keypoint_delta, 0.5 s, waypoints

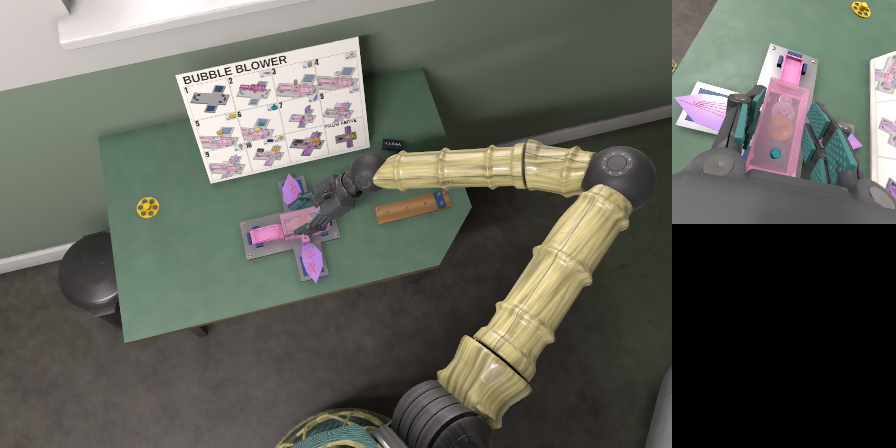R -81 1322 507, -65 74 -17, -25 0 97, 53. Base. Camera 2141, 0 94 35, 100 0 0

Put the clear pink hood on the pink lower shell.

R502506501496499503499499493 B500500500
